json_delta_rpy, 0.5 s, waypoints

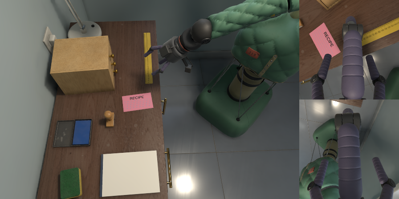R 369 -497 196, 0 0 -100, 0 -100 0, 102. L 662 -292 127, 40 -50 -77, -73 -68 6, 80. Camera 1063 57 824, -34 -32 -88, -68 73 0

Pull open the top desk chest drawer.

{"right": {"position": {"x": 0.1, "y": -0.1, "z": -0.2}}, "left": {"position": {"x": 41.2, "y": -74.2, "z": 0.2}, "rotation": {"roll": 2.3, "pitch": -34.2, "yaw": -13.0}, "grip": 0.34}}
